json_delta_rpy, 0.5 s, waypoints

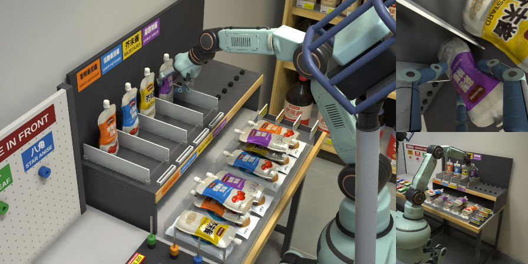R 660 -94 265, 61 0 -79, 79 2 61, 61, tips 0 -36 146, 35 18 147, -35 18 147. Base. Camera -100 1261 1214, 34 -72 -60, -89 -46 4

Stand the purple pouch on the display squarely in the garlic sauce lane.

{"arm": {"position": {"x": -24.6, "y": 0.6, "z": 16.4}, "rotation": {"roll": 0.0, "pitch": 0.0, "yaw": -0.5}, "grip": 0.32, "thumb": {"thumb_x": 0.0, "thumb_y": -0.9, "thumb_z": 0.2}, "index": {"index_x": -6.8, "index_y": 0.4, "index_z": -0.6}, "middle": {"middle_x": 7.5, "middle_y": 1.3, "middle_z": -0.6}}, "base": {"forward": -0.1, "left": -0.1, "turn_left": 0.0}}
